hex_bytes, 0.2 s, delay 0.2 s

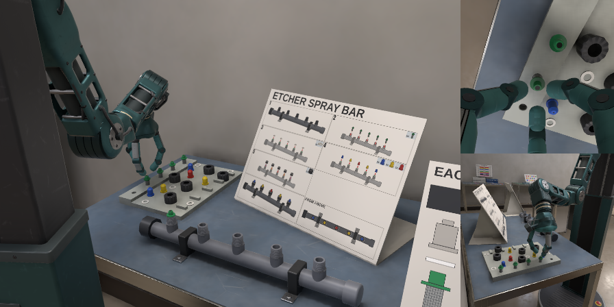R -262 484 1157, 0 100 0, 78 0 -63, 24, tips 0 -20 152, 17 10 152, -17 10 153. Base. Camera 556, -2 37 93, 100 6 0

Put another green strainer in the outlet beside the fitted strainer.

7FF7FD8A2800800800D6A800800800800800800800800800800800800
